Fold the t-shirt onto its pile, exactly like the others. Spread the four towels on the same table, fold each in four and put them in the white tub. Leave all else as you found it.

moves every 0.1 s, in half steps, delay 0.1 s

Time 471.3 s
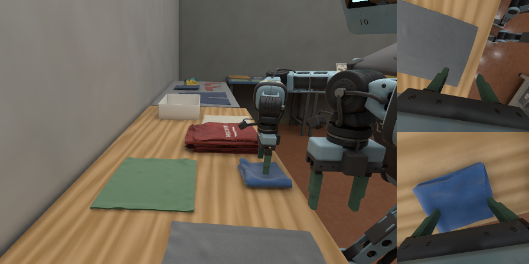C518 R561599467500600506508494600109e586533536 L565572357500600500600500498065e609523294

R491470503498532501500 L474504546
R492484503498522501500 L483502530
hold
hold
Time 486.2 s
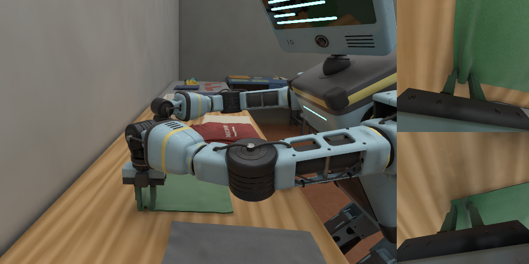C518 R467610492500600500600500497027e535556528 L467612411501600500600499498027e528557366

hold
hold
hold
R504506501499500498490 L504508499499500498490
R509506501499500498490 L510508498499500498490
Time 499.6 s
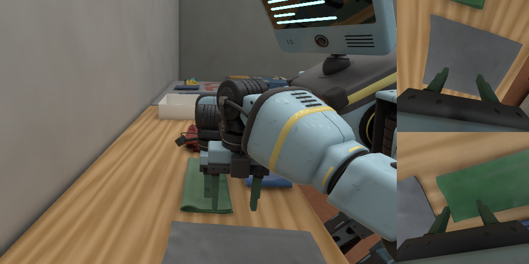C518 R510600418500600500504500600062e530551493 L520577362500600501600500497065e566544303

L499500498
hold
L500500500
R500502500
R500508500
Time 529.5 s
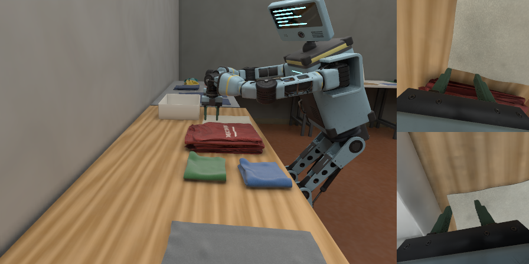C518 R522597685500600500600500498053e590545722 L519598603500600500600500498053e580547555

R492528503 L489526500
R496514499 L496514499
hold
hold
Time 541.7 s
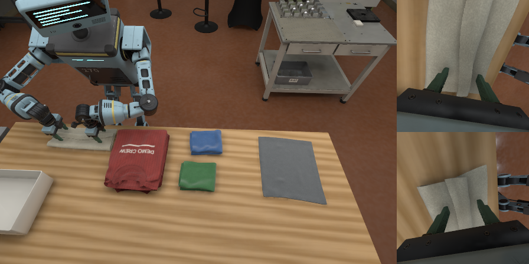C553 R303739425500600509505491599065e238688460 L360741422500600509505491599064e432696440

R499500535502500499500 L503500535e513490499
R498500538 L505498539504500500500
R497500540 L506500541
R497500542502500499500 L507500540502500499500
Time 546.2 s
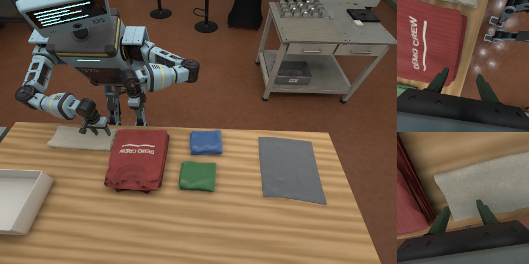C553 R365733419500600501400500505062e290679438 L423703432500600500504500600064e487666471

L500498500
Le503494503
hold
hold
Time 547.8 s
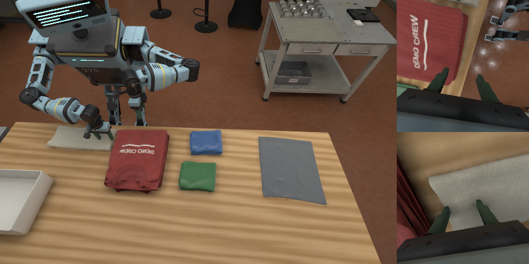C553 R365742418498600500400498504062e292683439 L424703432500600500504500600064e487665472

R500504500
hold
R500504500
R500506500
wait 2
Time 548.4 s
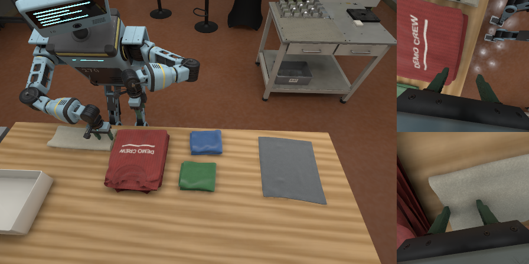C553 R365742418498600500400498504062e292683439 L424703432500600500504500600064e487665472

R498504501500500500490
R494504500500500500490
R489506500500500500493
R489506500
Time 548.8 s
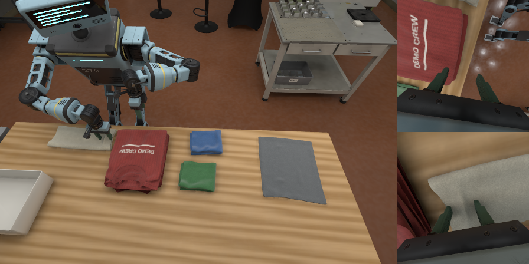C553 R364742418499600500400499504047e291683439 L424703432500600500504500600064e487665472

hold
hold
hold
R494506500501500502490
R489506500501500502490
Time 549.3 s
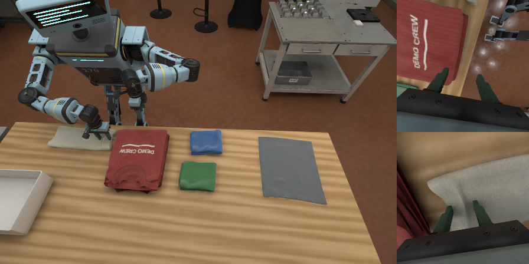C553 R364742418499600500400499504047e290683439 L424703432500600500504500600064e487665472

R489506500501500502497
R491506499
hold
hold
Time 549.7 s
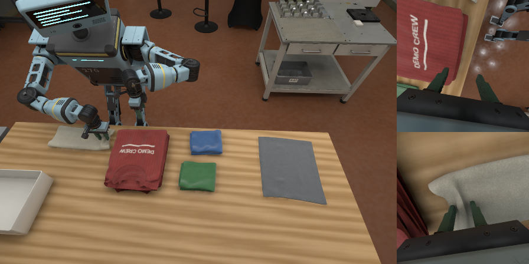C553 R362742418498600500400498504034e289683439 L424703432500600500504500600064e487665472

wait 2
R494506500500500500490
R489506500
R489506500501500502496
hold
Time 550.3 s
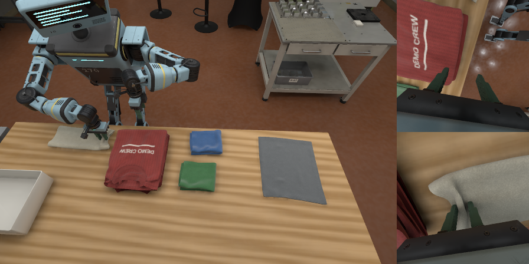C553 R361742418499600500400499504025e288683439 L424703432500600500504500600064e487665472

R496506500
hold
hold
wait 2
R494506500500502500490
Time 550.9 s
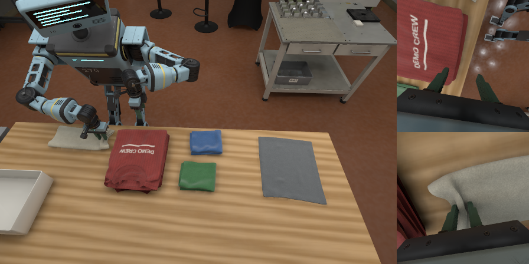C553 R361742418498600500400498504023e287683439 L424703432500600500504500600064e487665472

R486506501500502500490
R485508500501500502492
R489508500501500502492
R494506500501500502493
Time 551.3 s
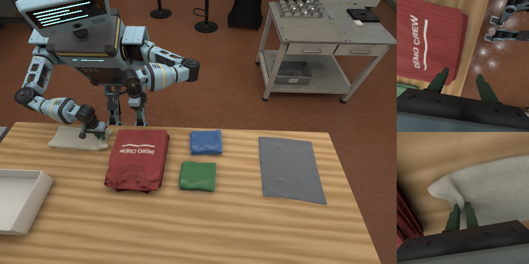C553 R359742418499600500400499504012e286683439 L424703432500600500504500600064e487665472

R496506500501500502494
R498508501500500500494
R498508501500500500495
R498506501501500502495
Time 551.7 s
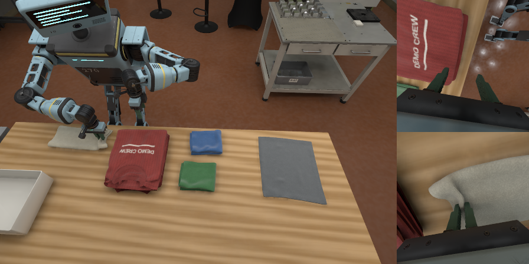C553 R359742418499600500400499504010e285683439 L424703432500600500504500600064e487665472

R498506501501500502495
hold
hold
R496492500500500500500
R494484500
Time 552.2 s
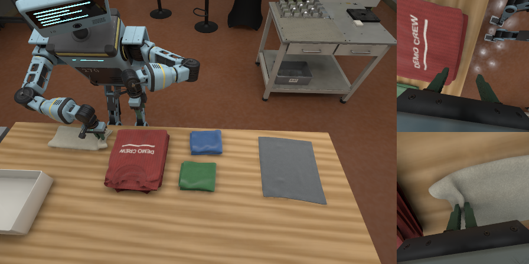C553 R359742418498600500400498504010e285683439 L424703432500600500504500600064e487665472

R489474500
R486464501501500497500
R481460501500500496500
R477460503500500496500
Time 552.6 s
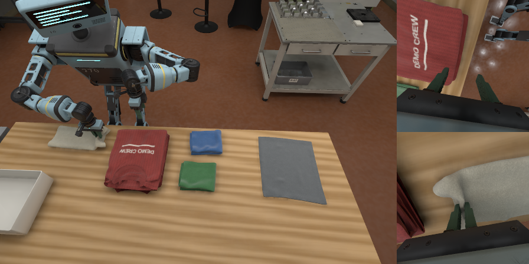C553 R356736419499600500400499504010e282680439 L424703432500600500504500600064e487665472

R472460500500500494500
R466462501499500492500
R462468502501500491500
R460476503501500491500
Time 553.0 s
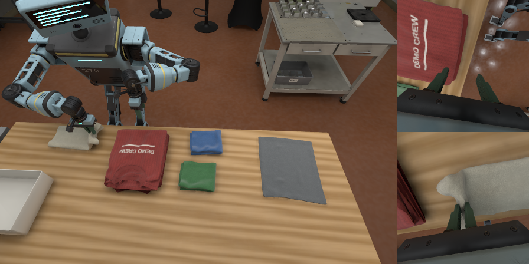C553 R350728419504600499400504504010e273677439 L424703432500600500504500600064e488665472

R460484503500500489500
R458488504500502485500
R457492504501502480500
R456494503500500478500
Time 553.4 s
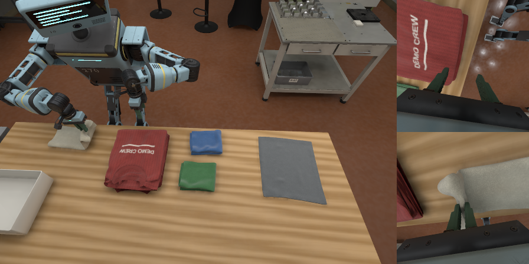C553 R341723420513599499401513505010e261677443 L424703432500600500504500600064e488665472

R456496503499500481500
R454496503499500481500
R457500504500500478500
R456504503500500478500
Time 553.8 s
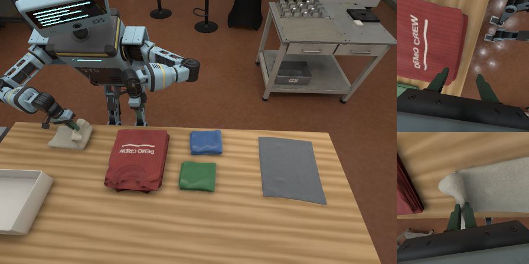C553 R331722421528596498404528505010e245680451 L424703432500600500504500600064e488665472

R456506503498500479500
R456508503498500479500
R456512503500500478500
R458514502500500478500
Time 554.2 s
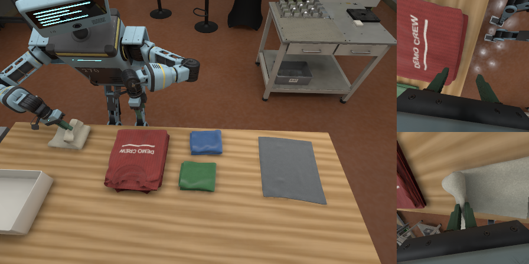C553 R321723421543590497410543504009e232683463 L424703432500600500504500600064e488665472

R460516503499500481500
R460518503500500485500
R463524504499500487500
R464528501499500487500
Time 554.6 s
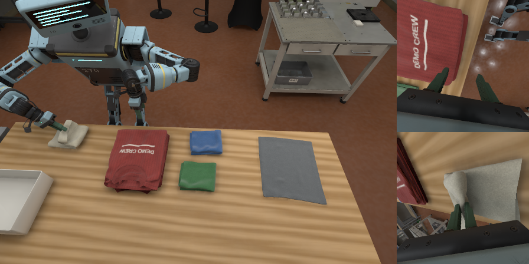C553 R312727422555583497417555504009e224685474 L424703432500600500504500600064e488665472

R468530502500500489500
R473528502501502491500
R479524502500502494500
R486516501500500496500
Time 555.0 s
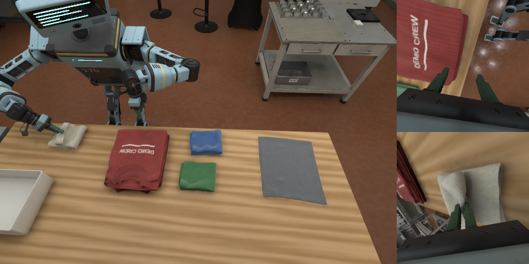C553 R305733423562578497422562504009e220687482 L424703432500600500504500600064e488665472

R494508500
hold
hold
hold
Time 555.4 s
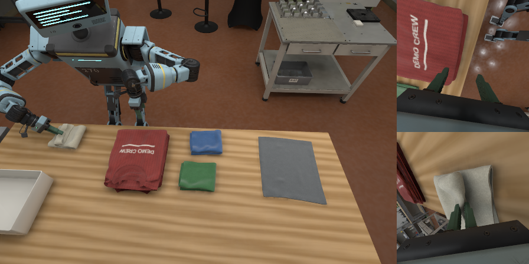C553 R303735423564577497423564504009e219687483 L424703432500600500504500600064e487665472

R504496500499500498526
R511490500
R513490499500500500500
R510492498
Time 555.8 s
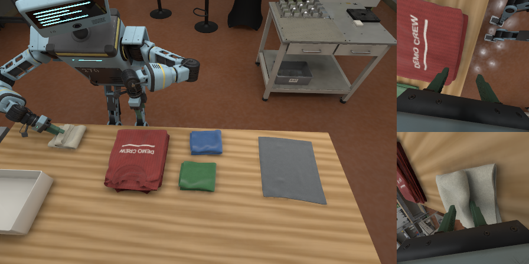C553 R305734423564577497423564504036e219687483 L424703432500600500504500600064e487665472

R506496500
hold
hold
R496486501500500506500
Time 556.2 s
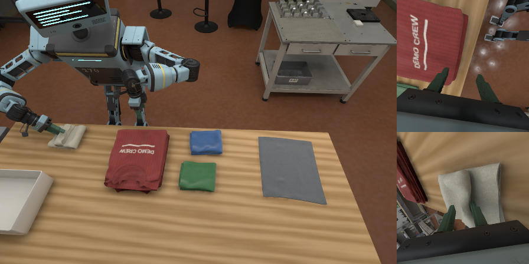C553 R306733423564577497423564504036e220687482 L424703432500600500504500600064e487665472

R494474500501500513500
R493468499500500517500
R497470499501498523500e508472471
R513474499501498530500e521476455
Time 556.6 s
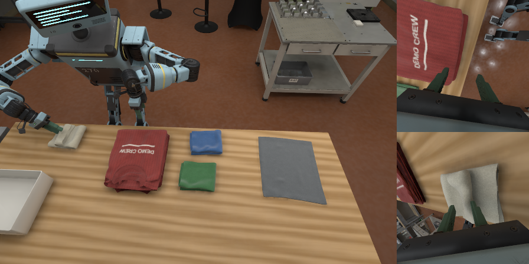C553 R305728423555583497417555504035e220684480 L424703432500600500504500600064e487665472

R528480500501500534500
R539488500502500538500
R542494496502500538500
R538500498501500536500
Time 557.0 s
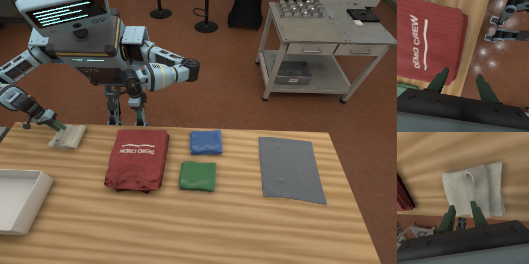C553 R311724422531595498405532504035e228680467 L424703432500600500504500600064e487665472

R532506500501500536500
R527510498501500534500
R523512497502500532500
R517512500501500523500
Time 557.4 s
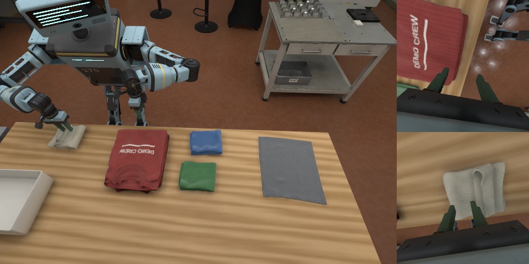C553 R318726422505600499400505505035e242678453 L424703432500600500504500600064e487665472

R511510500500498517500
R504506500
hold
hold
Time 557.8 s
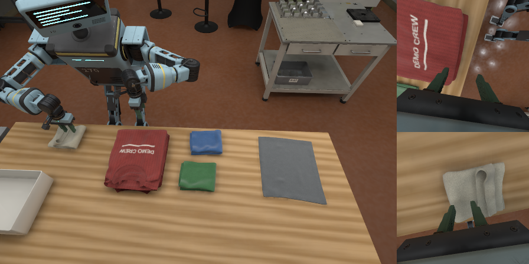C553 R320727422495600500400495504035e250677448 L424703432500600500504500600064e487665472

R496506500500500500472
R491512499
R487520499501502502500
R485524500
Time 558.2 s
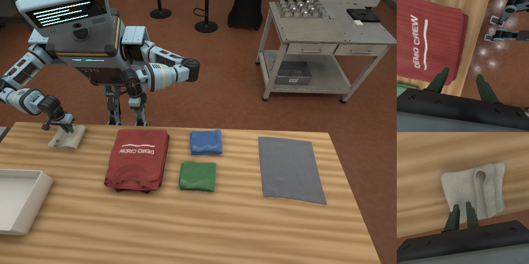C553 R319729422494600500400494504009e250678448 L424703432500600500504500600064e487665472

R488528498501500502500
R494528500
R498530501
R497528499
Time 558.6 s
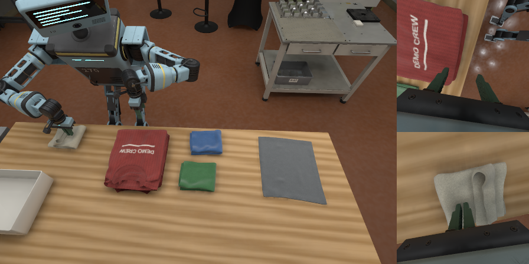C553 R316735421493600501400493505005e249681450 L424703432500600500504500600064e488665472

R498522501
R500516500
R500508500
hold
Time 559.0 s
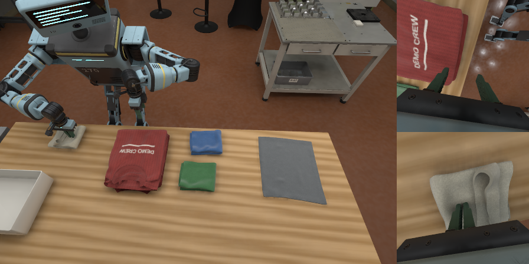C553 R316740421493600501400493505005e249683450 L424703432500600500504500600064e488665472

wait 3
R500502500
hold
hold
R487500501501500504525
R477500501500500506500
R483500500
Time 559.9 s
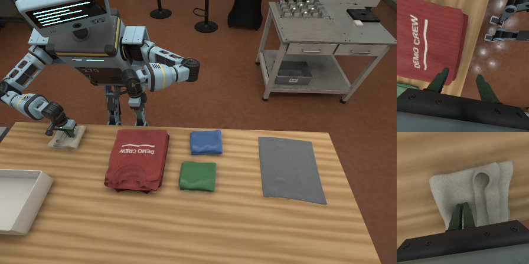C553 R315740421492600501400492505006e248683450 L424703432500600500504500600064e488665472

hold
R500502500
hold
hold
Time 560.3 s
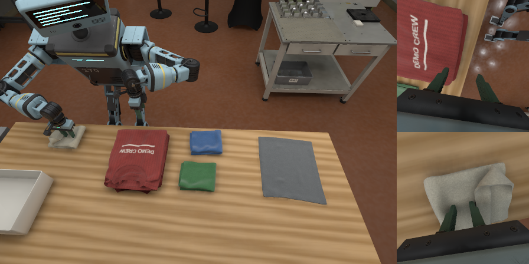C553 R313740422490600501401490505030e247682451 L424703432500600500504500600064e487665472

hold
hold
R487500499500500500530
R474498500
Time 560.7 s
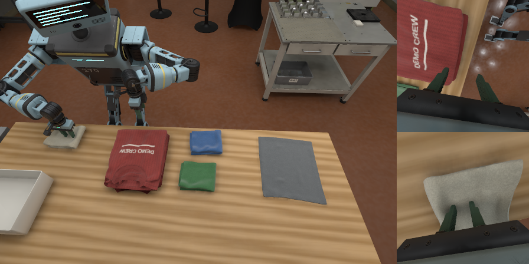C553 R313740422491600501401490505030e247682451 L424703432500600500504500600064e488665472

R478498500499500498500
hold
hold
hold
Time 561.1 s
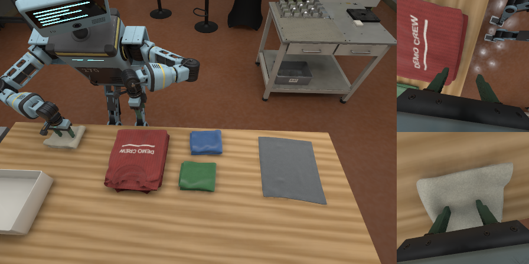C553 R309739422492600500400492505060e244682453 L423703432500600500504500600064e488665472

hold
hold
R490502502500500500525
R479502502499500498500
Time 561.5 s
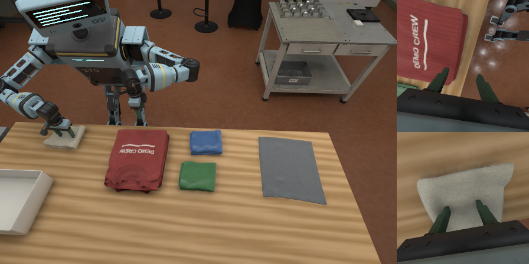C553 R309739422491600500400491504060e244682453 L424703432500600500504500600064e488665472

R483502500
R494500500
hold
hold
